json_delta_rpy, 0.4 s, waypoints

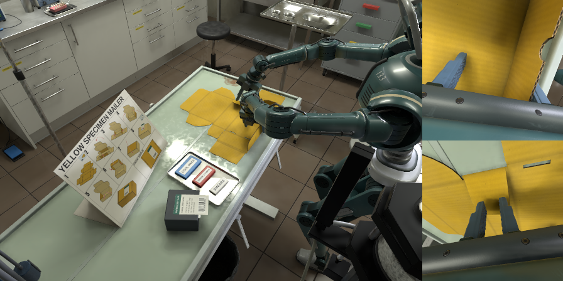R 640 -13 42, 27 27 -92, -96 8 -26, 22. L 500 101 20, -6 -31 -95, -100 -2 7, 79. Base. Camera 158 1011 909, 38 -59 -72, -84 -54 0

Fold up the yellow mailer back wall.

{"right": {"position": {"x": 3.8, "y": -13.5, "z": 10.9}, "rotation": {"roll": -5.8, "pitch": 0.3, "yaw": 0.0}, "grip": 0.68}, "left": {"position": {"x": -3.7, "y": 0.8, "z": -15.3}, "rotation": {"roll": 0.3, "pitch": 2.8, "yaw": -0.3}}}
